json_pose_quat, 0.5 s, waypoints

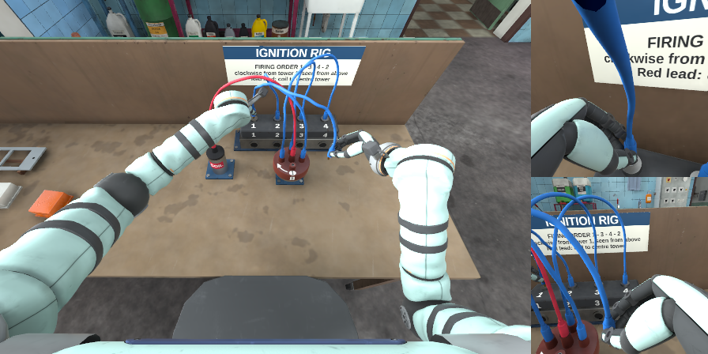R 452 -170 188, 28 67 -69, 92 -38 0, 7, tips 12 28 104, 18 49 106, 3 46 105. L 661 44 132, 41 -49 -77, -77 -64 -1, 6, tips 13 -29 105, 19 -50 106, 3 -47 105. Base. Head 0 52. Camera 115 -1 587, 54 0 -84, 0 -100 0
{"right": {"position": [0.452, -0.170, 0.188], "rotation": [0.217, -0.765, -0.511, -0.328], "gripper": 0.007, "thumb": [0.012, 0.028, 0.104], "index": [0.018, 0.049, 0.106], "middle": [0.003, 0.046, 0.105]}, "left": {"position": [0.661, 0.044, 0.132], "rotation": [0.141, 0.851, -0.403, 0.306], "gripper": 0.006, "thumb": [0.013, -0.029, 0.105], "index": [0.019, -0.050, 0.106], "middle": [0.003, -0.047, 0.105]}, "base": [0.000, 0.000, 0.000], "head": [0.000, 0.902]}

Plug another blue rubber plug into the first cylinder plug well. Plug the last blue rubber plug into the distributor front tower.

{"right": {"position": [0.452, -0.171, 0.188], "gripper": 0.000, "thumb": [0.014, 0.041, 0.101], "index": [0.017, 0.040, 0.103], "middle": [0.003, 0.041, 0.102]}, "left": {"position": [0.660, 0.043, 0.121], "rotation": [0.141, 0.851, -0.403, 0.305], "gripper": 0.000, "thumb": [0.017, -0.057, 0.091], "index": [0.017, -0.028, 0.096], "middle": [0.004, -0.039, 0.101]}, "head": [-0.002, 0.900]}
